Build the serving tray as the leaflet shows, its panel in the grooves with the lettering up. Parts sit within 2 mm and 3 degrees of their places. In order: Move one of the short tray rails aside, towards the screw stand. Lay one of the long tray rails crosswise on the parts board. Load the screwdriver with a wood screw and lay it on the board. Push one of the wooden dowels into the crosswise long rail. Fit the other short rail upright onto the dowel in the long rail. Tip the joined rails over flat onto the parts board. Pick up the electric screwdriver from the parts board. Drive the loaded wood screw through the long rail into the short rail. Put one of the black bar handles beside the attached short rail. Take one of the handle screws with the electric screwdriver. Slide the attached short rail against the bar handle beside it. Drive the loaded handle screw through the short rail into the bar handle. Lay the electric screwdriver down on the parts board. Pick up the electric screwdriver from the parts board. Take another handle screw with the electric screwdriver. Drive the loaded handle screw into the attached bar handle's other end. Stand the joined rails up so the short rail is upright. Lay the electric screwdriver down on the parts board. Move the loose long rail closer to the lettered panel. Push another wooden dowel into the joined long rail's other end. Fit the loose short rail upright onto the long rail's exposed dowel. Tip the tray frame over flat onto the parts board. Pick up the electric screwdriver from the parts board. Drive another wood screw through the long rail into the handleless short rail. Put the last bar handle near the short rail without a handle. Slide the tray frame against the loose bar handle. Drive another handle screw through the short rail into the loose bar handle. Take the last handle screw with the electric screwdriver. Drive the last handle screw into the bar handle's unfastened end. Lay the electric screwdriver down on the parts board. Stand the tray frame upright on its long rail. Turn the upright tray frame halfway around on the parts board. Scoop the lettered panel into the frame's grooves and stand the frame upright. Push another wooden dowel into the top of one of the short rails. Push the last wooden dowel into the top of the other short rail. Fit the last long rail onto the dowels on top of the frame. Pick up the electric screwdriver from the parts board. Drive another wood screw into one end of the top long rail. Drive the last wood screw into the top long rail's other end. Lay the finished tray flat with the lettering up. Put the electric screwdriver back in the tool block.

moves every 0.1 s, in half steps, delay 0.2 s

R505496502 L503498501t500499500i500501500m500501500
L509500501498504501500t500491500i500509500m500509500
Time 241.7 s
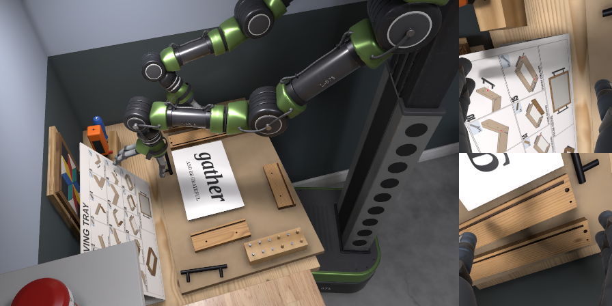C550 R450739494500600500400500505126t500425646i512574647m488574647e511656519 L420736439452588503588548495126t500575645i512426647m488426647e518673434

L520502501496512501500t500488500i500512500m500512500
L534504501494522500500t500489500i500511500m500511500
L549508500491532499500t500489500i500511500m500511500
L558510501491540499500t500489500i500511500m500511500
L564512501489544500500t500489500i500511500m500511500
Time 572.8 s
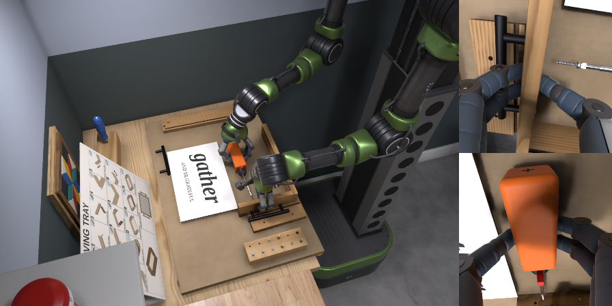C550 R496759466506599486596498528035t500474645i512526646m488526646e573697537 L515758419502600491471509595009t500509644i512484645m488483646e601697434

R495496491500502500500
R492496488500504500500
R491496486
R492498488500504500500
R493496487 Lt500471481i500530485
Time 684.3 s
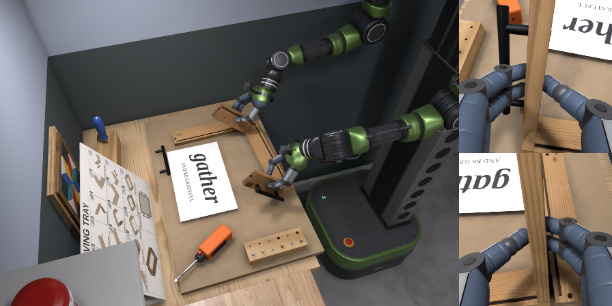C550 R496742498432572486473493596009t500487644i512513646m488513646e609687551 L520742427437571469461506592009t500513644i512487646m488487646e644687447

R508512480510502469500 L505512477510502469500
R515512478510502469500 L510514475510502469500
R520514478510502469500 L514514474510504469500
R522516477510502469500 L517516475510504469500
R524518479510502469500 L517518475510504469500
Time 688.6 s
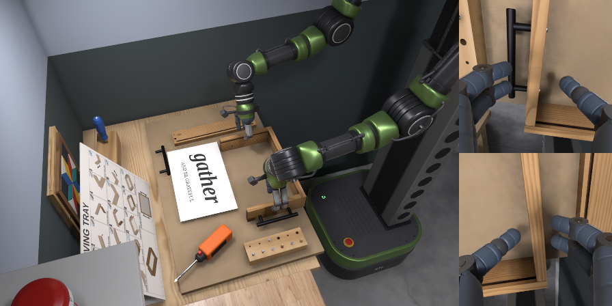C550 R503746487497600509472491596032t500475645i512524647m488524646e577676535 L523744416501600491475509596061t500540646i512461647m488462647e608676433

L487492458504542505500
L486494456505544507500
L487494458505544507500
L490494461504542505500
L492494465504536505500
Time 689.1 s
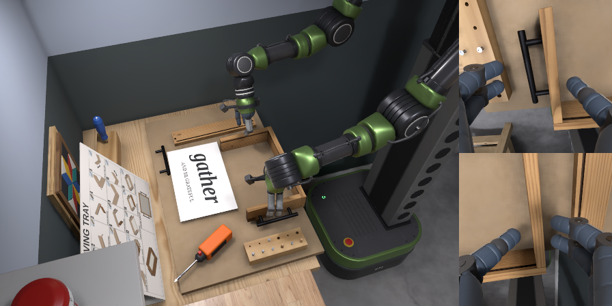C550 R503742486497600509472491596032t500475645i512524647m488524646e578676535 L520742407495600495503505600068t500543646i512458647m488458647e601671427

L492494473503530503500
R503498501 L494496479503522503500
L498496488501514502500
hold
hold
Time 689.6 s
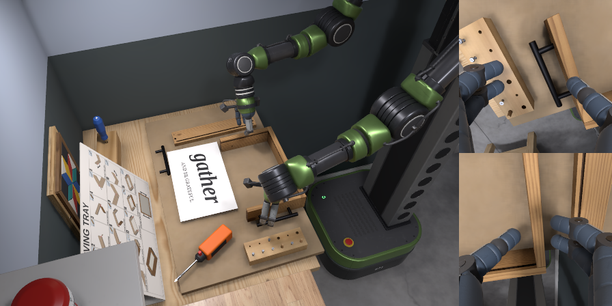C550 R503742486497600509472491596032t500475645i512524647m488524646e578676535 L518741401491600499524503597068t500543646i512458647m488458647e595665422

hold
hold
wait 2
B503501496
B511505484
B523510468
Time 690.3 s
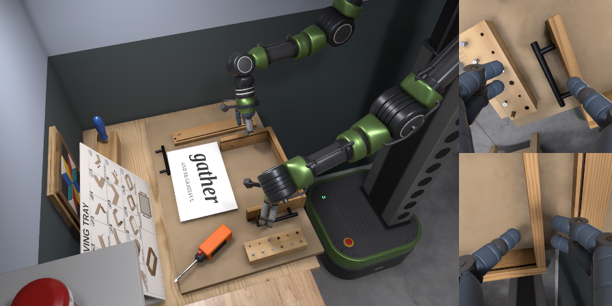C550 R503742487497600509472491596032t500475645i512524647m488524646e578676535 L518741401491600499525503597068t500543646i512458647m488458647e594665422

B534514453
R492504496499500498500 B541517444
B544518440
B543517442
B536514450
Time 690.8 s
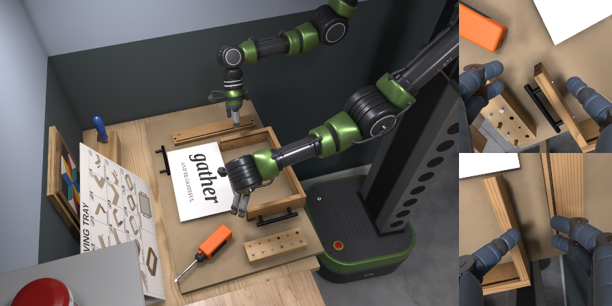C550 R488742499498600509486491599032t500475645i512524647m488524646e568676536 L491741412491600500538503592068t500543646i512458647m488458647e566664421

B526511463
B514506480
hold
hold
hold
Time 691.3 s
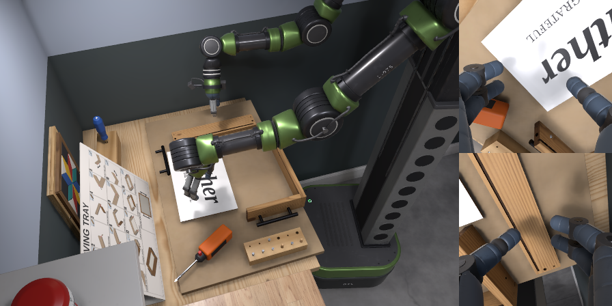C550 R476742512500600509500491600032t500475645i512524647m488524646e563677538 L467742426492600501551503586068t500543646i512458647m488458647e548666424

hold
hold
hold
hold
hold
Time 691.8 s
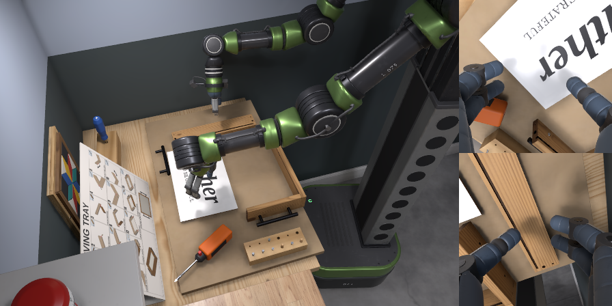C550 R477742512500600509499491600032t500475645i512524647m488524646e562676538 L468741425491600501550503586068t500543646i512458647m488458647e547665424

hold
hold
hold
hold
hold
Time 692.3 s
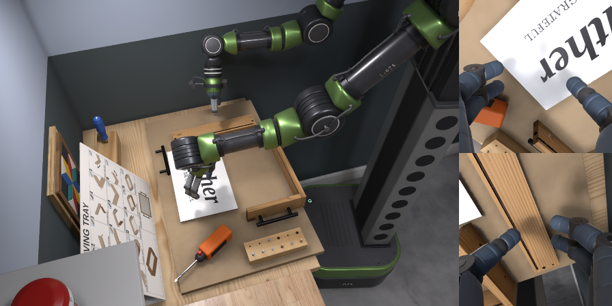C550 R477742512500600509499491600032t500475645i512524647m488524646e562676538 L468741425491600501550503586068t500543646i512458647m488458647e547665424

L501500496499508503500
L503500490498516505500
L502502482494526508500
L500504477493532511500
L499506473491538512500
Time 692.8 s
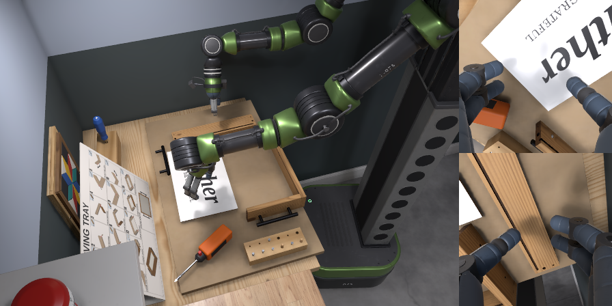C550 R477742512500600509499491600032t500475645i512524647m488524646e562676538 L468742424489599501556506582068t500543646i512458647m488458647e547665424

L498506471491542512500
L499504468490544512500
L501504468490544512500
L503504467488544513500
L504504469487544511500
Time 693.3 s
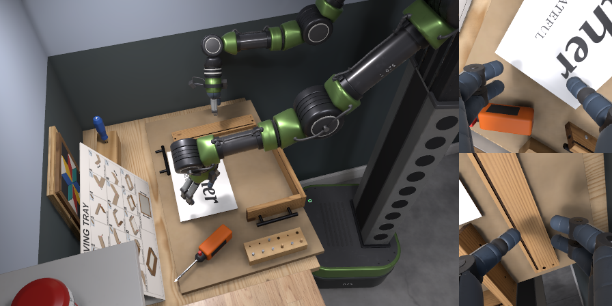C550 R477742512500600509499491600032t500475645i512524647m488524646e562676538 L467743418481598499575515565068t500543646i512458647m488458647e547665423

L506504468486544509500
L508504468486544509500
L508502468486544509500
L509502467486544507500
L511500466485544505500
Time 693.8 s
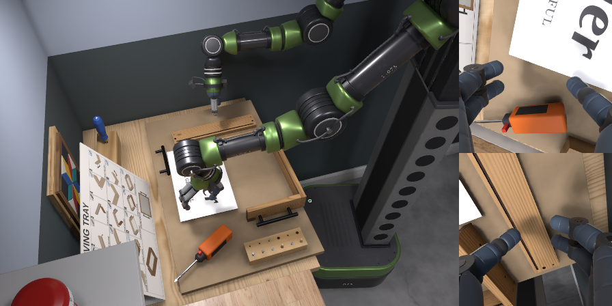C550 R477742512500600509499491600032t500475645i512524647m488524646e562676538 L467744411473596498590526536068t500543646i512458647m488458647e550667423

L515500465485546505500
L518498466486546503500
L518498466486544503500
L520496465485544501500
L523498464485544499500
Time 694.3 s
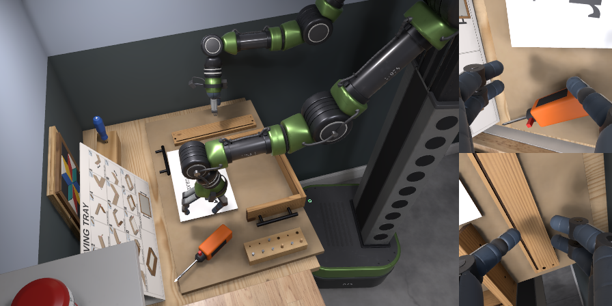C550 R477742512500600509499491600032t500475645i512524647m488524646e562676538 L469745404469595498595531503068t500543646i512458647m488458647e553669423

L525494463485544499500
L528496465484544497500
L528494465486544496500
L530494464486546496500
L531492463488546496500
